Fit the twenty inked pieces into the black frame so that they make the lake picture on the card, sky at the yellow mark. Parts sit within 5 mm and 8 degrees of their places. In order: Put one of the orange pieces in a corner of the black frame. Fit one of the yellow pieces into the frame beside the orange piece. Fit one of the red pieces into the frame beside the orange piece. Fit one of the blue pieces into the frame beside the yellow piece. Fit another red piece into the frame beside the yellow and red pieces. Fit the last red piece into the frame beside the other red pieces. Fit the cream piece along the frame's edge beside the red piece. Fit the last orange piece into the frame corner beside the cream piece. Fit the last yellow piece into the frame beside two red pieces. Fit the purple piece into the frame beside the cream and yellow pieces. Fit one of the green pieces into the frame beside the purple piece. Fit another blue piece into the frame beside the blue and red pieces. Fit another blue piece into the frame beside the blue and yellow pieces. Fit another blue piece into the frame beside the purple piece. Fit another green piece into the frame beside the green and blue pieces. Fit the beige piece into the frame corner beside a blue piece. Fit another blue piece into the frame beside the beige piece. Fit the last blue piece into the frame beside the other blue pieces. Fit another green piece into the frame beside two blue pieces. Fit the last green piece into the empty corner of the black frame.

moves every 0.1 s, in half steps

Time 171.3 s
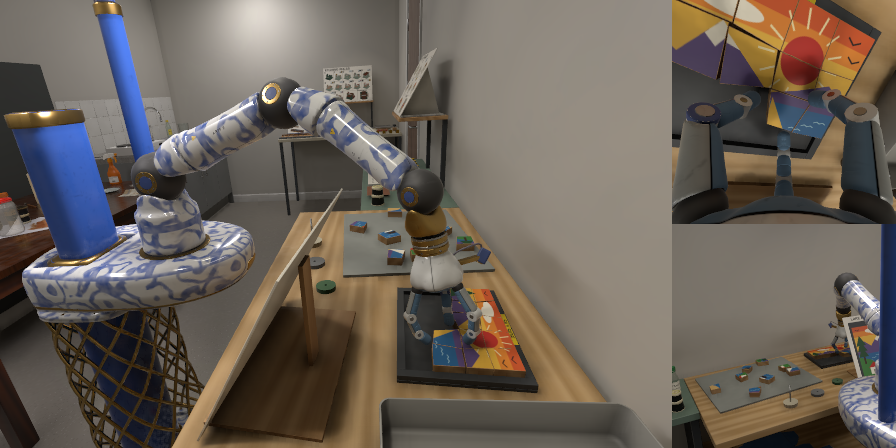C521 R545599381519597483465490407062t500462647i534519647m466519647e475505435

R497466518i499500500m501500500
R497466540
R495472564501498504500
R491478586504494505500
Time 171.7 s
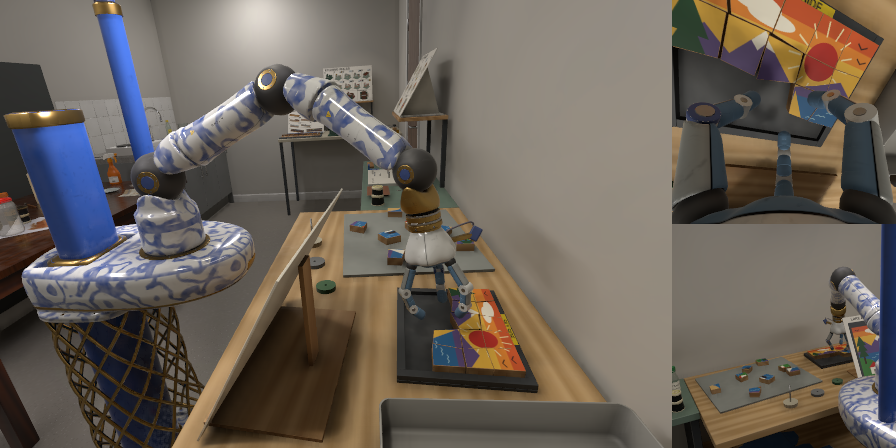C521 R544593392518597484466491406061t500462647i533520647m467519647e473498441

R489480599506494507500
R489484607507494509500
R491488613507492509500
R489490615507492509500e484486561
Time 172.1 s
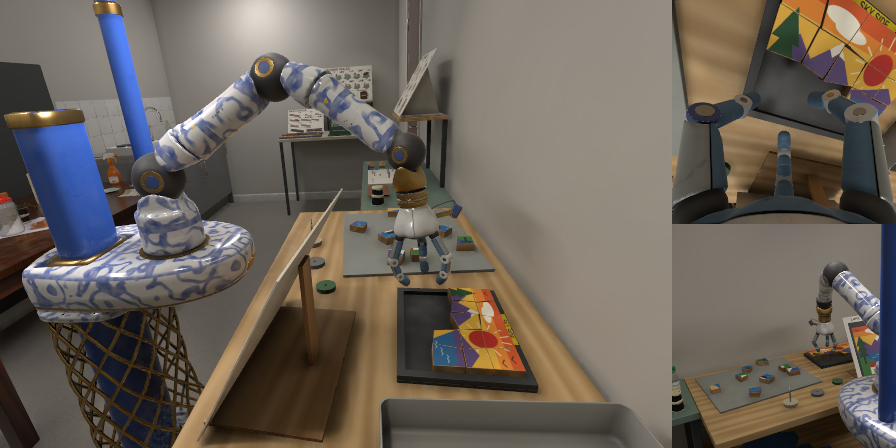C521 R542590416514599490472494404061t500462647i533520647m467519647e469492453

R487492614505494509500
R489496615505494509500
R491498613507494509500
R490500609507492509500
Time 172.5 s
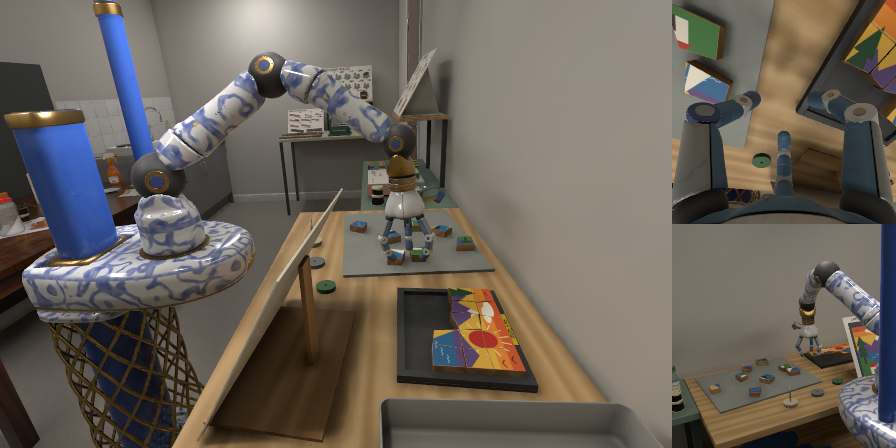C521 R539589442508599494477496403061t500462647i533520647m467519647e466490466

R488502605507492509500
R490506594507494509500
R493510579507494509500
R494514560504494507500
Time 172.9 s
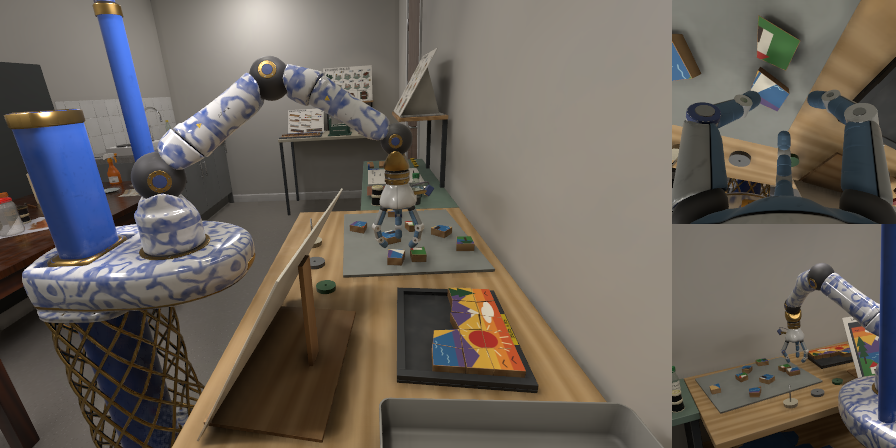C521 R537591462502600498483499402061t500462647i533520647m467519647e464491473

R496516545504494505500
R498514528
R499510511
R499506502
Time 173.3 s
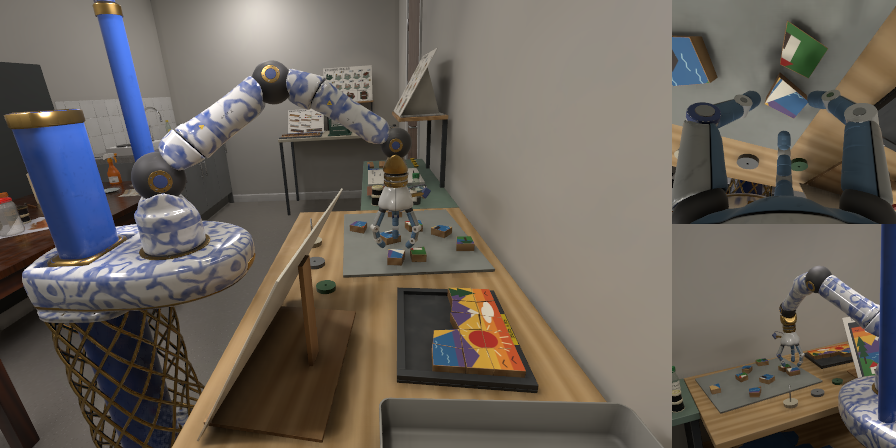C521 R536594467500600499485499401061t500462647i533520647m467519647e465494476

R500502500
hold
hold
R499512498
R499526498502500501500
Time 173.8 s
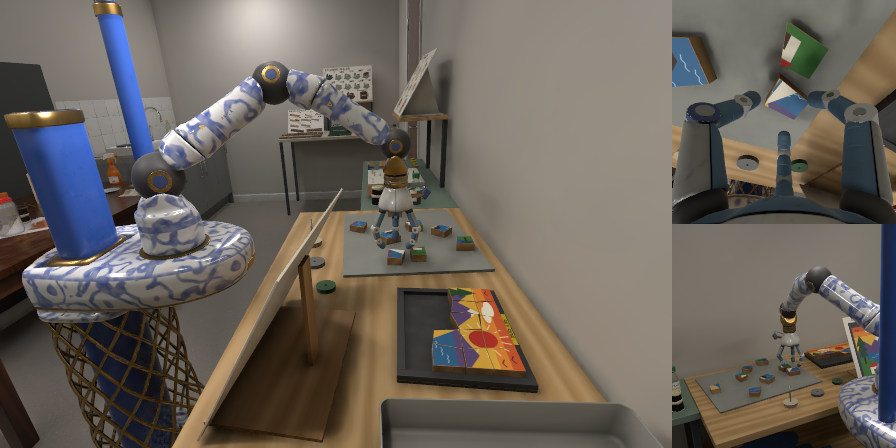C521 R536595467501600499485500401061t500462647i533520647m467519647e465494476

R500532500
R500532500t500503500i497498500m502498500
R498524501t500509500i493495500m507496500
R498514501t500504500i498499500m502499500
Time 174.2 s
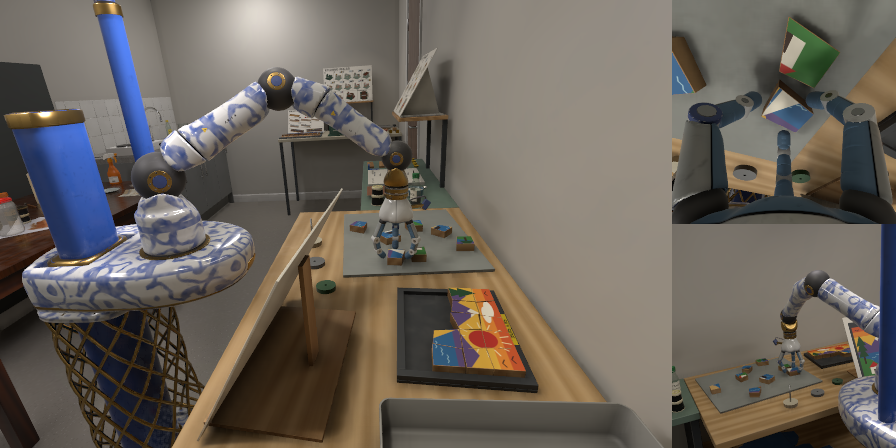C521 R536601467500600500485500401055t500465647i531518647m469518647e467498475

R498508499t500505498i494496498m506496498
Rt500503500i498499500m502499500
Rt500505500i496498500m504498500
Ri501501501m499501501
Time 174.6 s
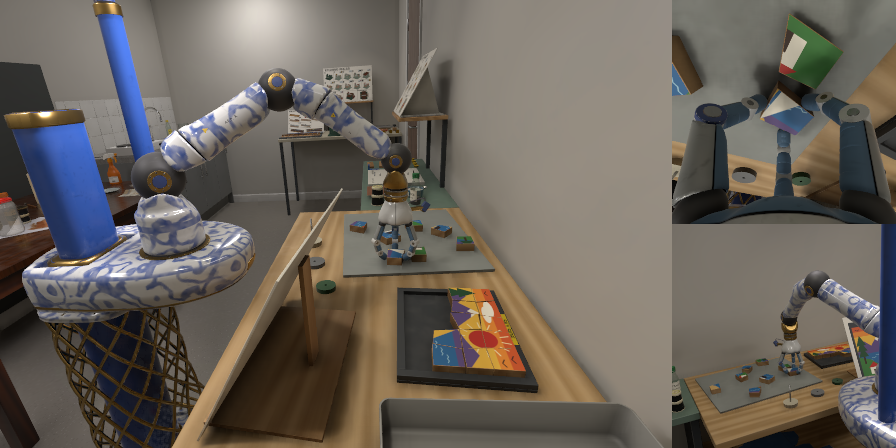C521 R536603467500600501485501401046t500470647i527516647m473516646e468498475

Rt500501499i498499499m502499499
Rt500503499i493496498m507496498
Rt500504498i490494496m509495497
Ri491495497m507496498
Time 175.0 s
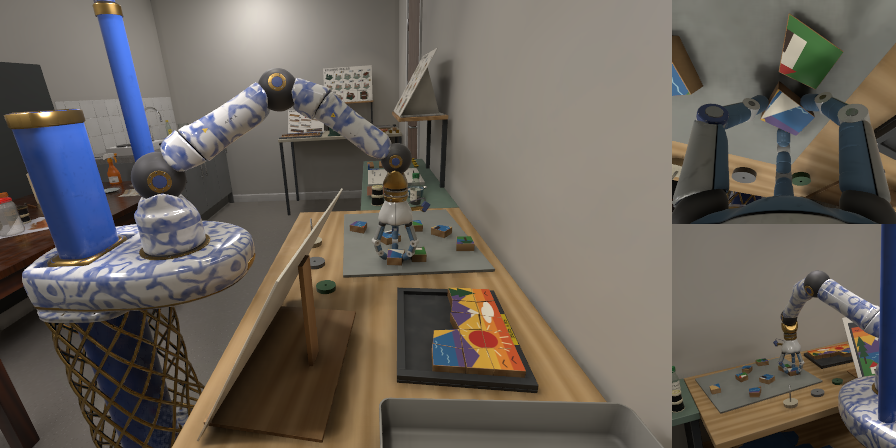C521 R536603467500600501485501401043t500471646i526515646m474514646e468498475

R500498500t500506498i491496497m508497498
R502490499
R502482499
R500474500t500505499
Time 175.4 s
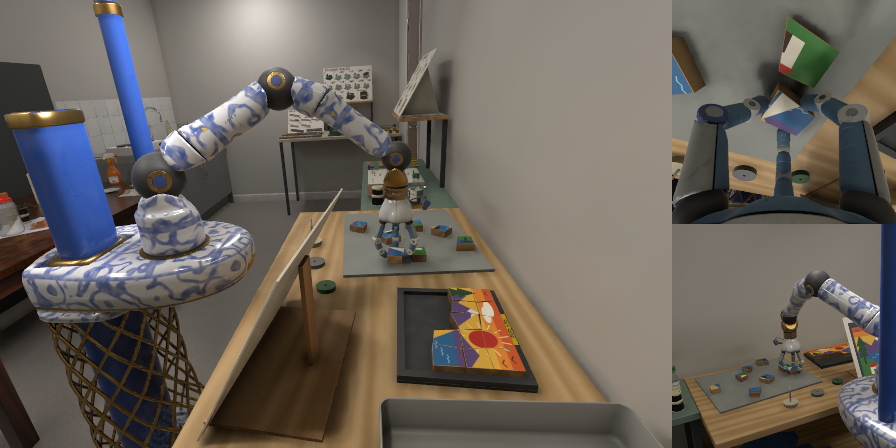C521 R536601467500600501485501401043t500472646i526515646m474514646e467497475

R500472500500498500500
R501476496500488500500
R501482489500474500500
R502482472500458500500
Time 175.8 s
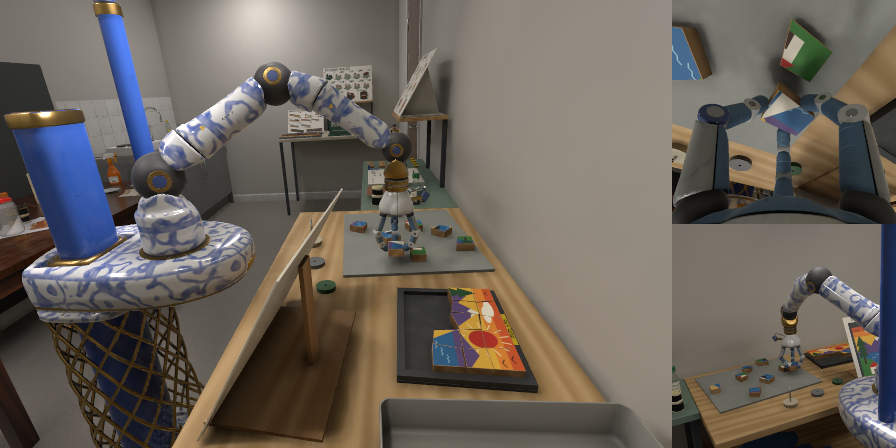C521 R537596466500600500495500400043t500472646i526515646m474514646e466494474

R506482457500446500500
R508484448502440501500
R507488446502438501500
R507490444500436500500
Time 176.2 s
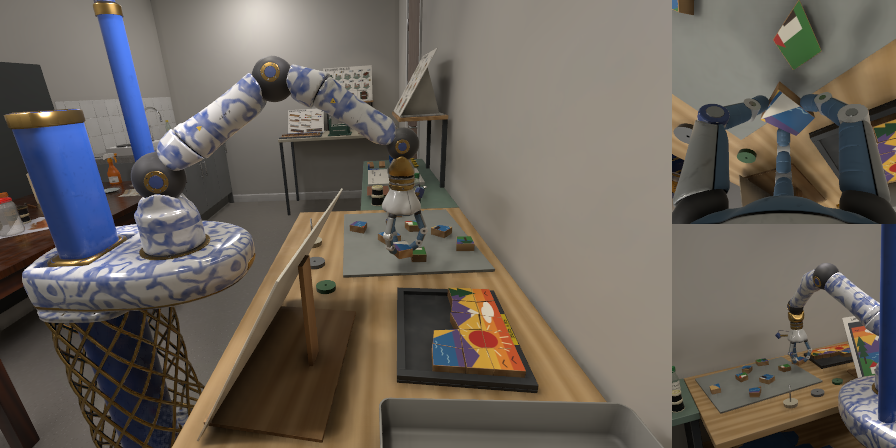C521 R538592455499600501539501408043t500472646i526515646m474515646e467492464

R507492444500436500500m509498497
R507494444502436499500
R507494444502436499500
R507494444500436500500
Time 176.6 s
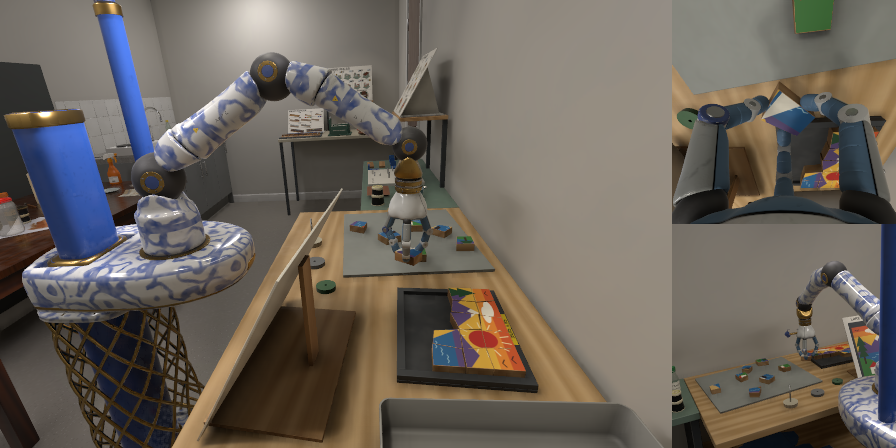C521 R539591442500600500578501438043t500472646i526515646m474515646e469491454

R507494444500436500500
R507496444500436500500
R507498444500436500500
R509498443500434500500
